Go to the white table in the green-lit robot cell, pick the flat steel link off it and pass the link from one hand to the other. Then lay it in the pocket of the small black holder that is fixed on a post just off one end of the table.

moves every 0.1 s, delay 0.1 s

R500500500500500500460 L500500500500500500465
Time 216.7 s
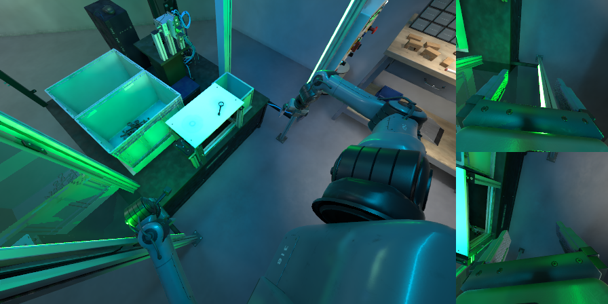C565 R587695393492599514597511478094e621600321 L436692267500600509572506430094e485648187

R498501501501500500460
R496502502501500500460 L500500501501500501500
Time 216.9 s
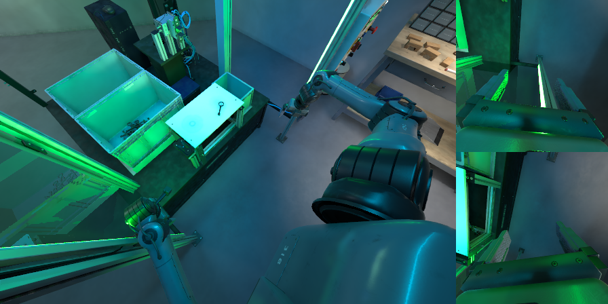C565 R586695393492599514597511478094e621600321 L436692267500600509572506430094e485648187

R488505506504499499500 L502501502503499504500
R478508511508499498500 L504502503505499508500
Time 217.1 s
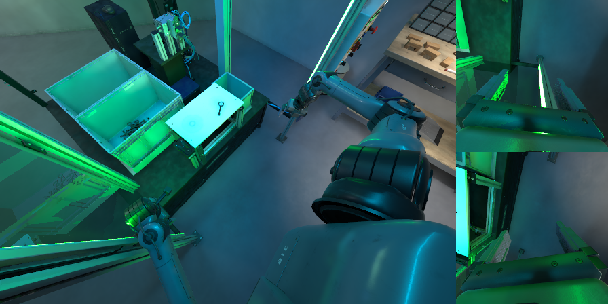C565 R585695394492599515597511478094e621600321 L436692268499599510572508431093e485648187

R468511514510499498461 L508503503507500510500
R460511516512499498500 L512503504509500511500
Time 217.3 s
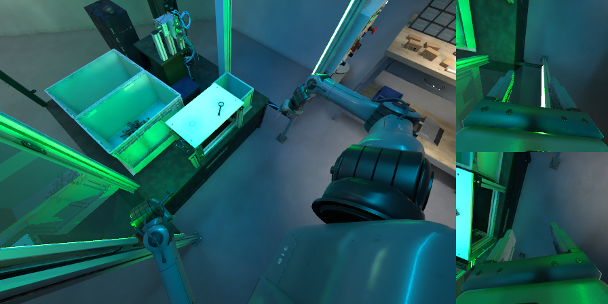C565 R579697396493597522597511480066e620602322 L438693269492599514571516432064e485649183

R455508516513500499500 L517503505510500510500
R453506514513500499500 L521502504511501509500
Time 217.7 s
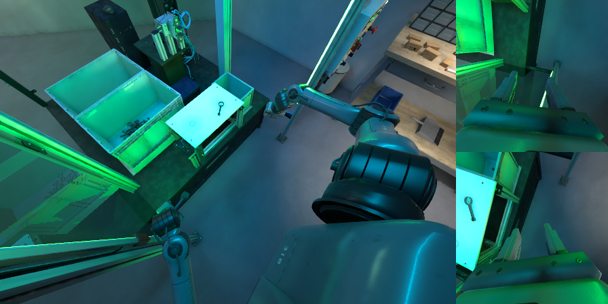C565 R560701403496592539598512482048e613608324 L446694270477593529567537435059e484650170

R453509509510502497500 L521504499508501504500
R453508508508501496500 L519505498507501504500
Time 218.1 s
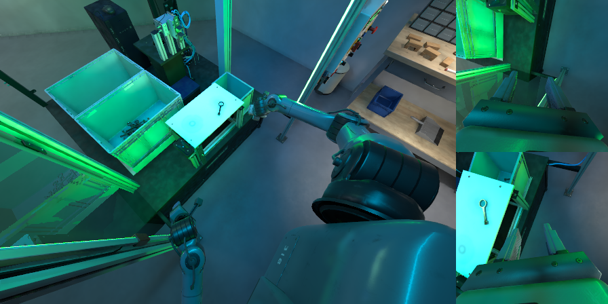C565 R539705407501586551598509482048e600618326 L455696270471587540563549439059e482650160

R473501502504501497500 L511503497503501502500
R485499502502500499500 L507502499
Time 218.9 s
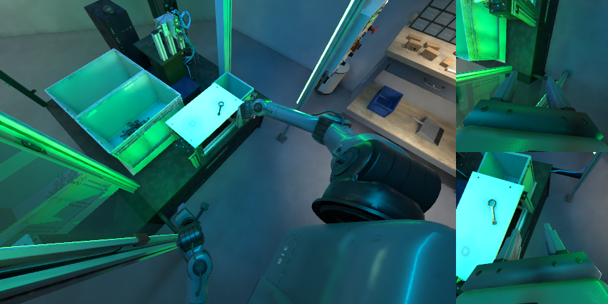C565 R529705408506583556598505482048e590622327 L458697269470585544561553441059e481649156

B517498499
B533497497
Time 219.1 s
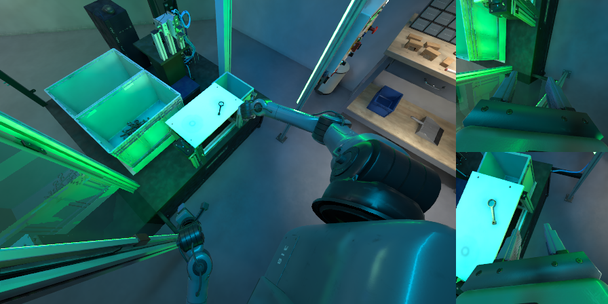C565 R529705407506583555598505482048e590622327 L459697269470585544562552441059e481649155

B546496496
B551495496
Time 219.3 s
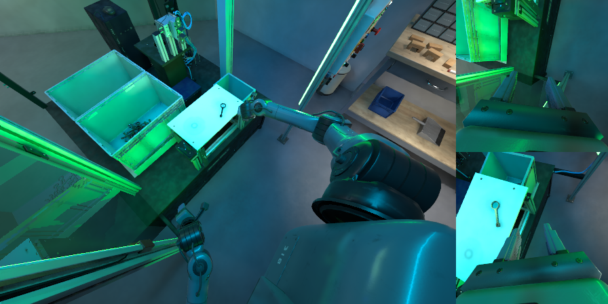C565 R529705407506583556598505482048e592622326 L459697269470585544562553441059e483649154

B549494496
B540495497
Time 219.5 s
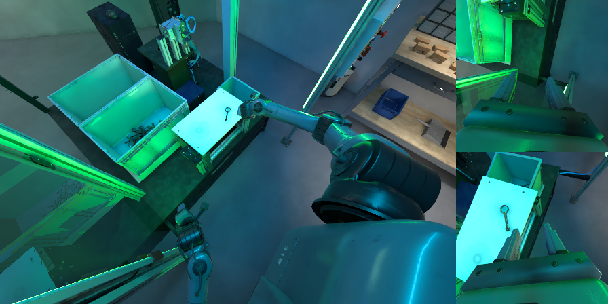C565 R529705408505583556598506482048e592622326 L458697269470584544561553441059e483649154

B526497498
B510499499
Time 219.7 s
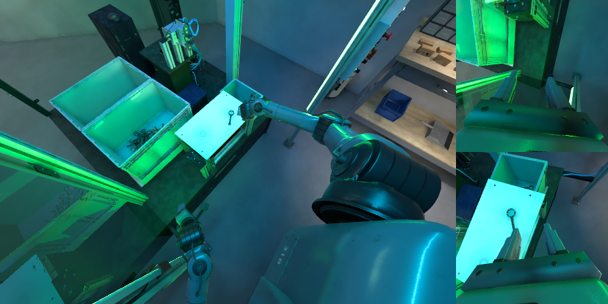C565 R529705408505583556598506482048e591622326 L458697269470584544561553441059e482649155

L503501497
hold
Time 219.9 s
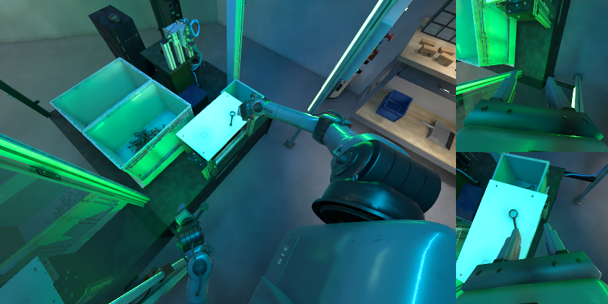C565 R529705408506583556598505482048e590622327 L458697269470585544561553441059e481649156

hold
hold
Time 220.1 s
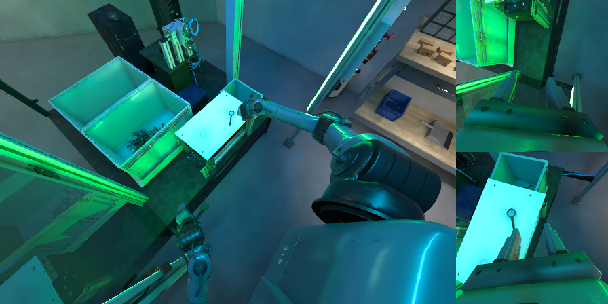C565 R529705407506583556598505482048e590622327 L458697269470585544562552441059e481649156

hold
hold
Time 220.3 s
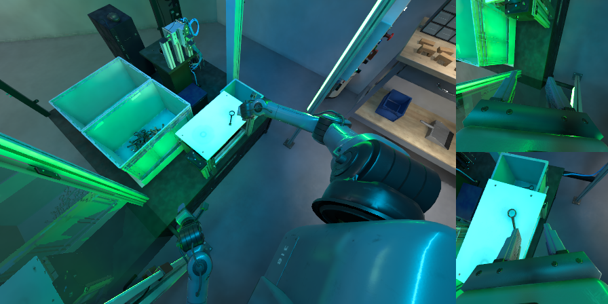C565 R529705408506583556598505482048e590622327 L458697269470585544561553441059e481649156

R500501500 L500501500
R500505500e500505500 L500505500e500505500
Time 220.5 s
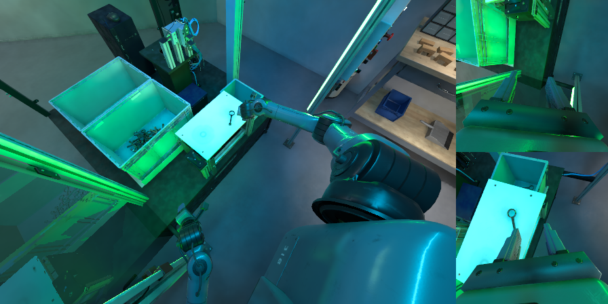C565 R529705407506583556598505482048e590622327 L458697269470585544561553441059e481649156

R500512500e500513500 L500512500e500513500
R500520499e500519500 L500520500e500519500
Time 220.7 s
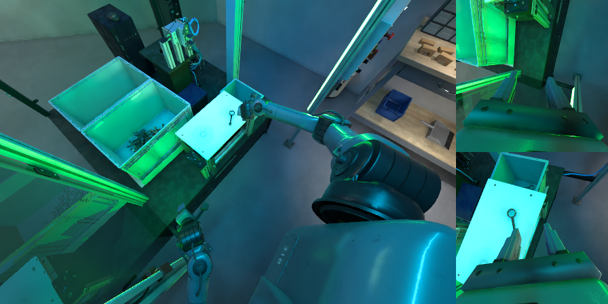C565 R529705408506583556598505482048e590621327 L458697269470585544561553441059e481648156

R500525500e498521500 L500525500e502521500
R500524500e498521500 L500524500e502521500
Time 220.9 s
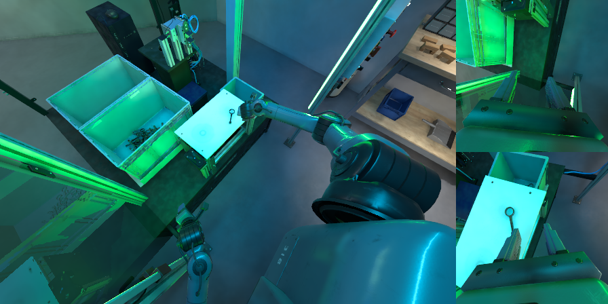C565 R529706407506583556598505482048e590621327 L458698269470585544561553441059e481648156

R500522500e500521500 L500521500e501520500
R500520500e500520500 L500520500e500520500
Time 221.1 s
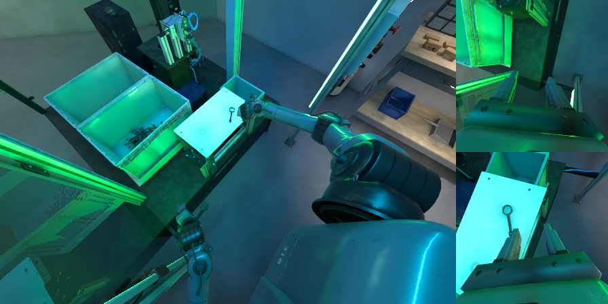C565 R529706407506583556598505482048e589621327 L458698269470585544561553441059e481648156

R500519500e500520500 L500520500e499520500
R500519500e500520500 L500520500e499520500
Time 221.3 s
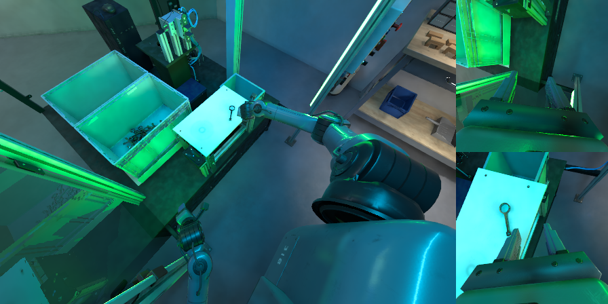C565 R529707407506583556598505482048e589621327 L458698269470585544562553441059e481648156

R500518500e501520500 L500518500e499520500
R500513500e503518500 L500512500e498519500
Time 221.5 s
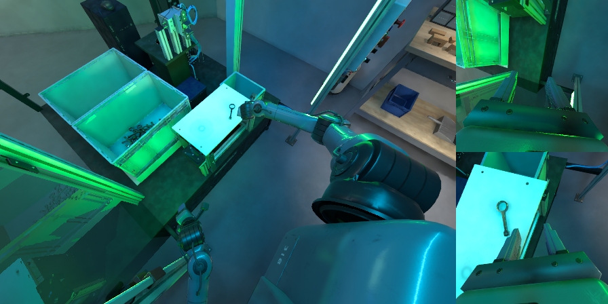C565 R529706407506583556598505482048e589621327 L458698269470585544561553441059e481648156

L500505500e498510500
hold
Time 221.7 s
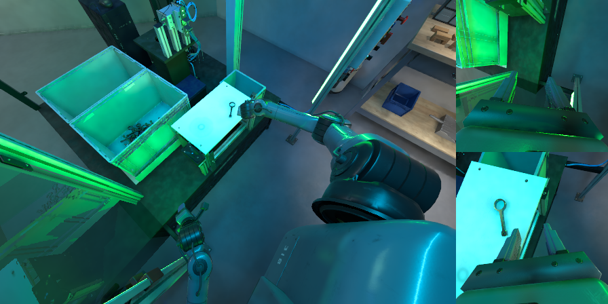C565 R529705407506583556598505482048e590621327 L458697269470585544562553441059e481648156

R500500501
hold
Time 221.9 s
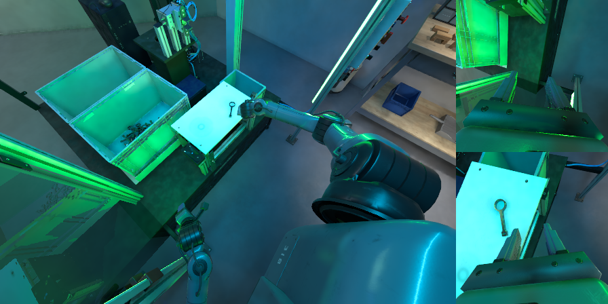C565 R529705408506583556598505482048e590622327 L458697269470585544561553441059e481649156

hold
R497501500
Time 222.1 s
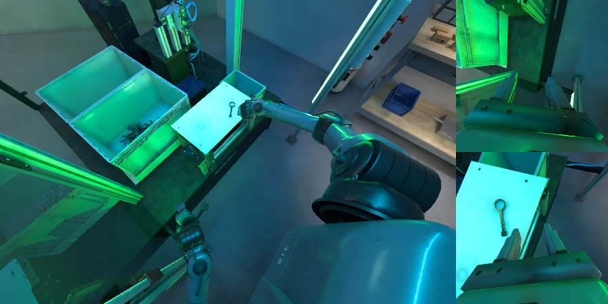C565 R529705408506583556598505482048e590622327 L458697269470585544561553441059e481649156

R493501501501500499500
R485503502502500498500 L499502501501500501500
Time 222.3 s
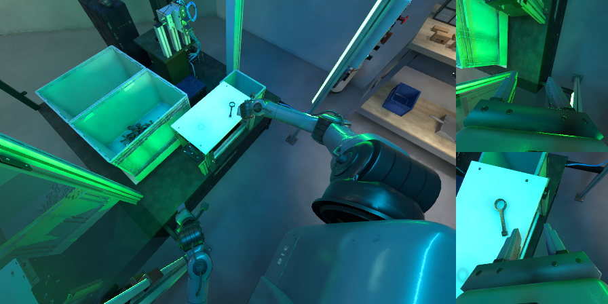C565 R528705408506583556598505482048e589622327 L458697269470585544561553441059e481649156

R476506504503499498500 L499503502
R468507505504499497500 L499503503501501501500
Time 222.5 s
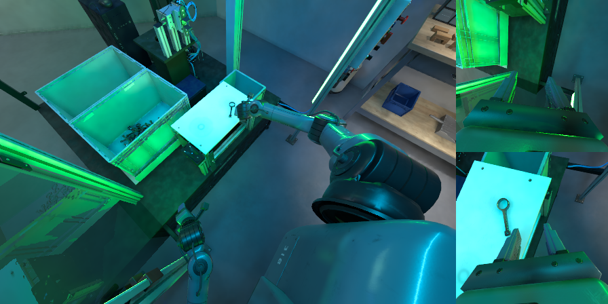C565 R524706408507582557598504482048e586623328 L458697269469584545561553442059e480649156

R464507506504499497500 L500504504502501501500
R465506506504498497500 L500504503502501501500
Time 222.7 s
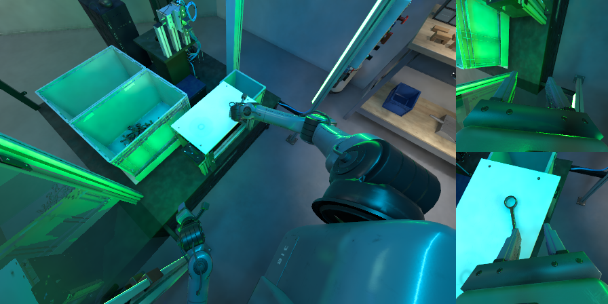C565 R517708409508580560599502483048e580624329 L458698270469583546560554442059e481649156

R472505505504498497500 L500503502
R482503503503499498500 L500502501
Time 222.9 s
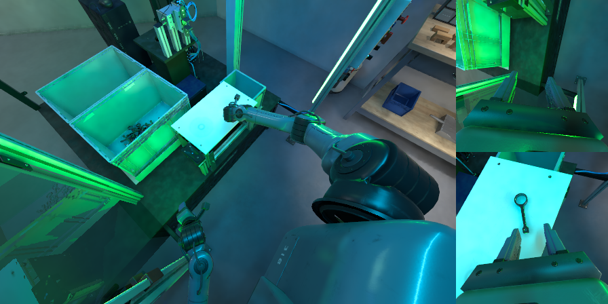C565 R509709411509578562599500485048e572625330 L458699271469583547559556442059e481649156

R491501502502500500500
R498501501501500500500 L500501500
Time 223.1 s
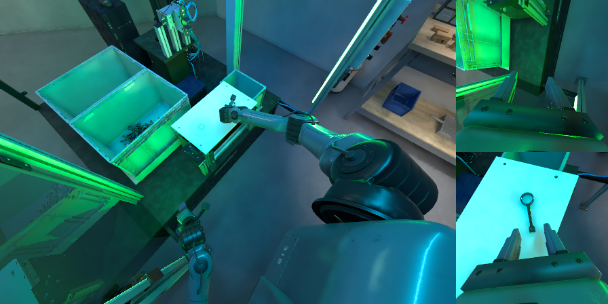C565 R506709411510577564599500485048e567625330 L458699271469582547559556442059e481649156

R500500500
hold
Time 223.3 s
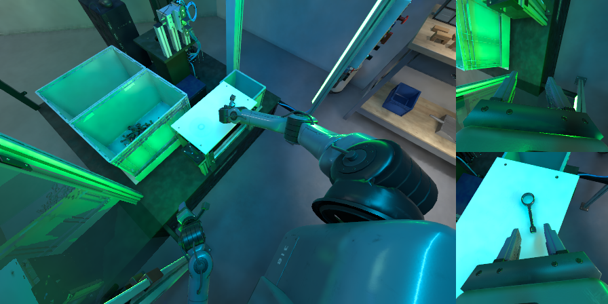C565 R506710412510576564599500485048e566625330 L458699271469583547560556442059e481649156

hold
hold
hold
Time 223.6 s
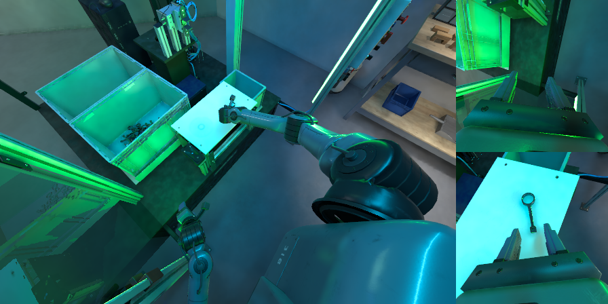C565 R506709411510576564599500485048e566625330 L458699271469583547560556442059e481649156

R500504503
R501508506
R501514509501499500500
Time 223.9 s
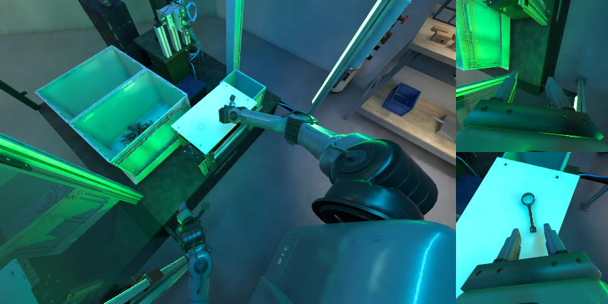C565 R506710412510576564599500485048e565625330 L458699271469583547560556442059e481649156

R501518511
R501517510500499500500
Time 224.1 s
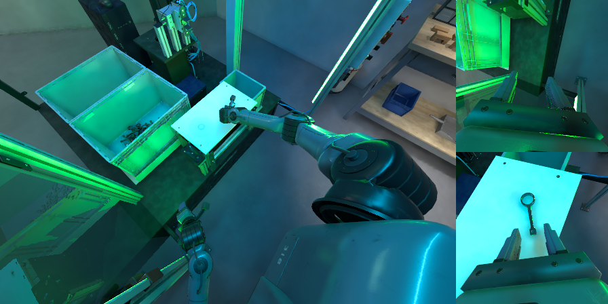C565 R506713414509576565599500486048e562625330 L458699271469582547560556442059e481649156

R501513508
R501509505
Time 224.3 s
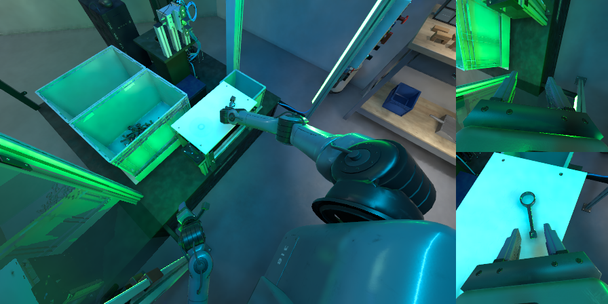C565 R506717416509576565599500486048e557626330 L458699271469583547559556442059e481649156

R500506502
R500503501
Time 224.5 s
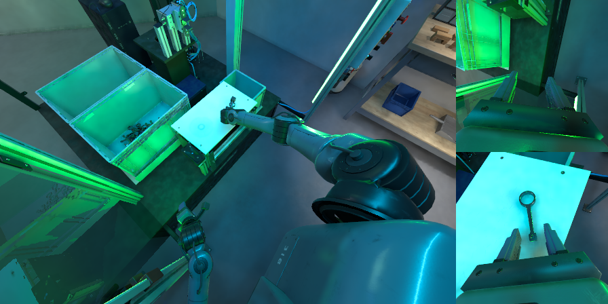C565 R507719417509576565599500487048e554626329 L458699271469582547559556442059e481649156

hold
hold
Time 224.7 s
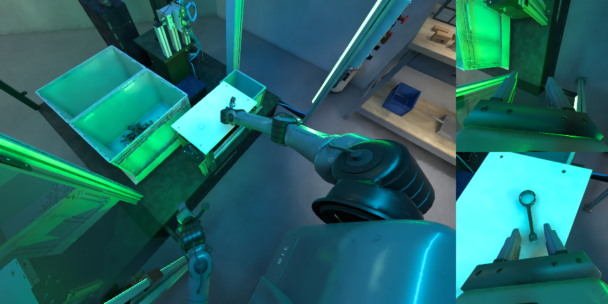C565 R506720418509576565599500487048e553626329 L458699271469582547559556442059e481649156

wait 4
R500500500500500500460
R500500500500500500460
R500500500500500500460
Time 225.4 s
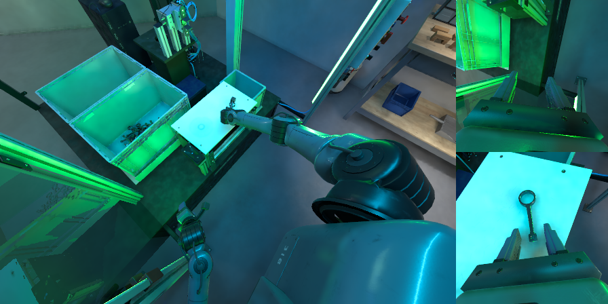C565 R507720418509576565599500487048e553626329 L458699271469583547560556442059e481649156

R500500500500500500460
R500500500500500500472
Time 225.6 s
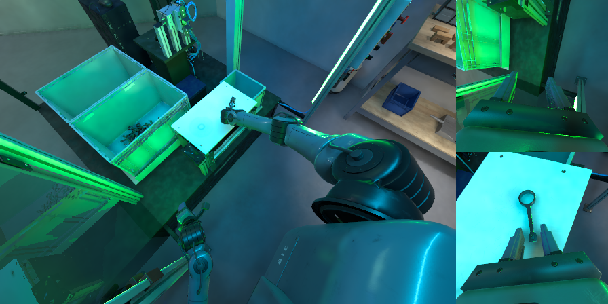C565 R507720418509576565599500487028e553626329 L458699271469583547560556442059e481649156

hold
hold
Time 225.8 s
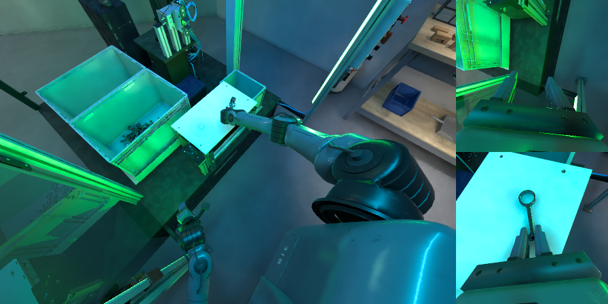C565 R507720418509576565599500487016e553626329 L458699271469583547560556442059e481649156

hold
R500498500
R500495500
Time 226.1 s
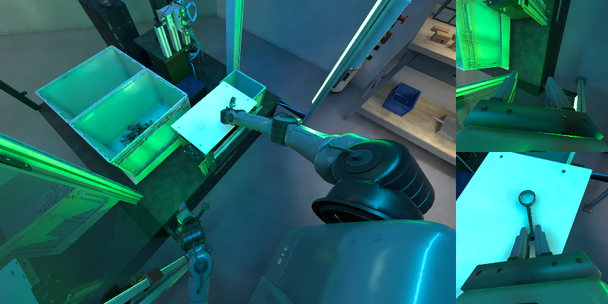C565 R507720418509576565599500487016e553626329 L458699271469583547560556442059e481649156

R498489499501499500500 L501501501501501501500
R494482497501497499500 L501503502
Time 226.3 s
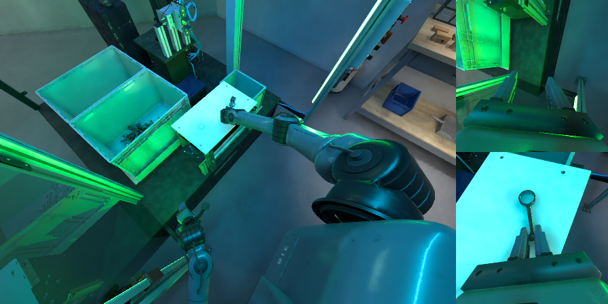C565 R506719418509576565599500487016e554625329 L458699271469582547559556442059e481649156

R486481491502495497500 L500504501
R477486483504491496500 L500503502501501500500
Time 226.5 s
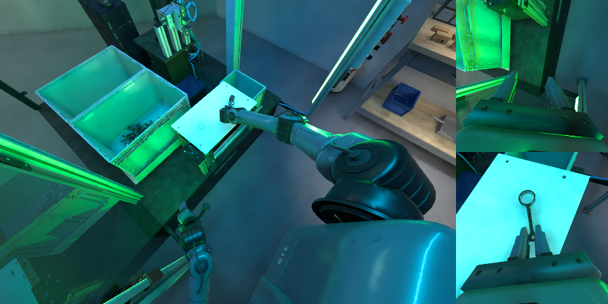C565 R505714416508575566599498490016e558625330 L458700271468582548559557442059e481649156

R468493475506488494500 L499502501
R466499469506486493500 L500503500500501501500
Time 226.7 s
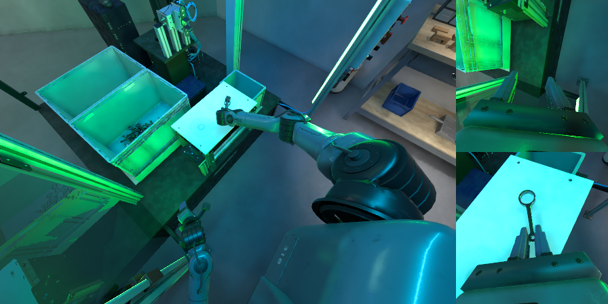C565 R499712412505572569600495498016e560625331 L458701272469581549558557442059e482649156

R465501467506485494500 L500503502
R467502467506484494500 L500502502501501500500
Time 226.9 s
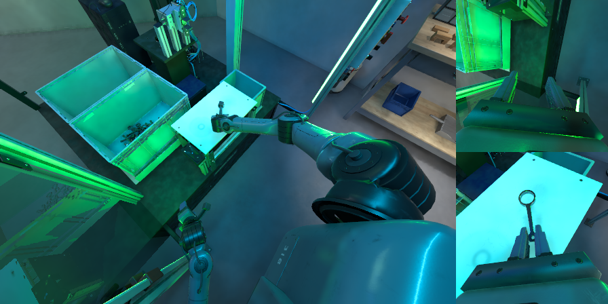C565 R491712405501569572599490508016e559625331 L458702272468581549557557441059e482649156

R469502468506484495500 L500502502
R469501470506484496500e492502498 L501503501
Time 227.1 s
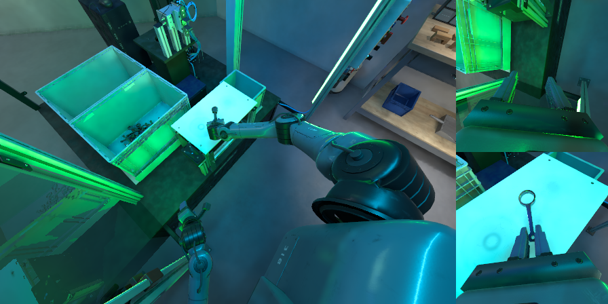C565 R484712397495566575597485520016e558625330 L458702272469581550557558442059e482649156

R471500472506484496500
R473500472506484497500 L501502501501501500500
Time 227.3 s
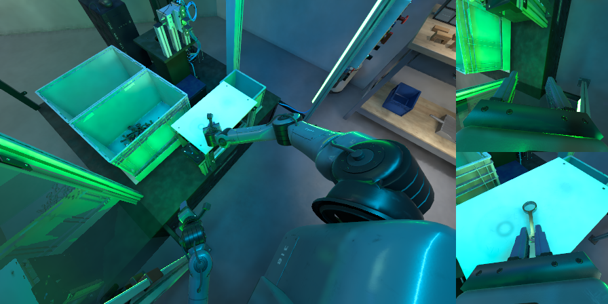C565 R478712391488562577593481530004e556625330 L458702273469581550557558441059e482649156

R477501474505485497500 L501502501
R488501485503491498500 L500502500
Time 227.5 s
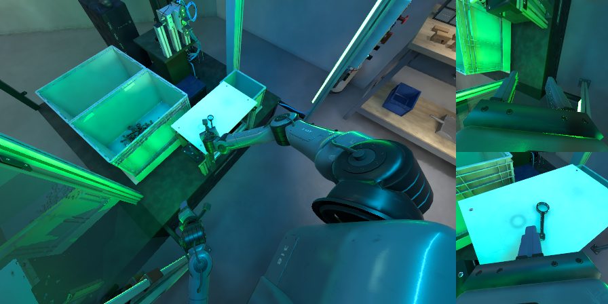C565 R472712385480559578588477541000e554625330 L458703273469581551556558441059e483650156

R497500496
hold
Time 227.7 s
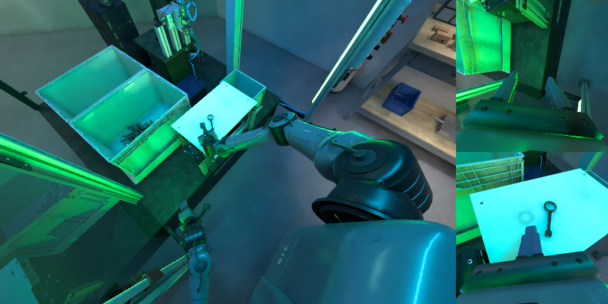C565 R470712382477558578586475545000e553625330 L458703273469581551556558441059e483650156

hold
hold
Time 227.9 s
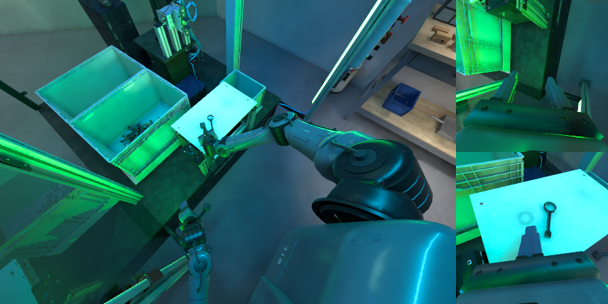C565 R470712382476558578586475545000e553625330 L458703273469580551556558441059e483650156

R501500501499501501540
R503500503497503502540
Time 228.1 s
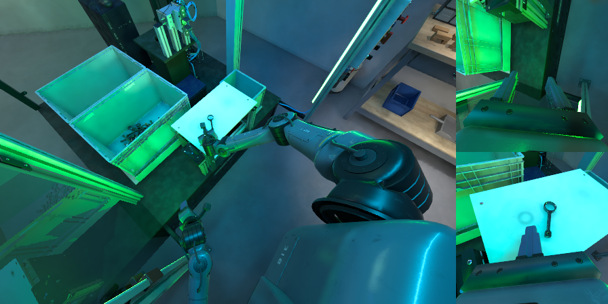C565 R470712382477558578586476544000e553625330 L458703273469581551556558441059e483650156

R506501504495505503540
R509502505493507503540
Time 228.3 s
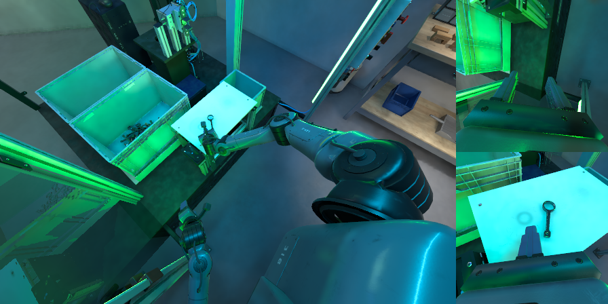C565 R471712383478560577588478543000e554625330 L458703273469580551556558441059e483650156

R509501506493508504540
R509501507492508504529
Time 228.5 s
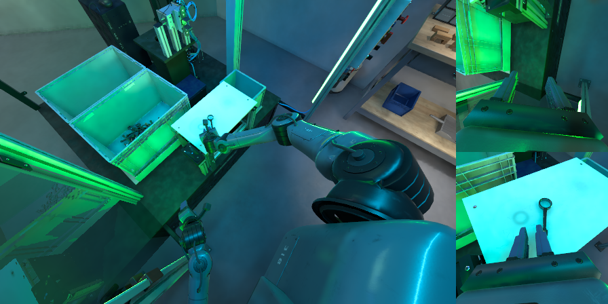C565 R473713384480564575591483538026e556625330 L458703273469581551556558441059e483650156

R509502506492508504500
R509502506492508505500
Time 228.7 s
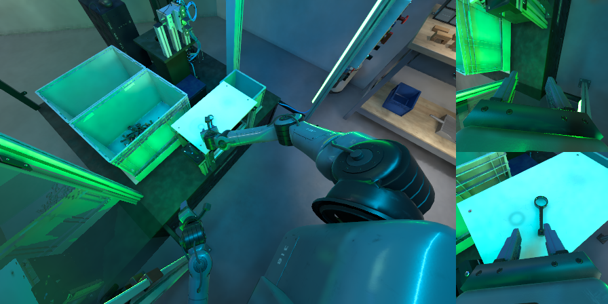C565 R475713386483568572593488534048e557625330 L458703273469581551556558441059e483650156

R509501506492508505500
R509502507492507504500
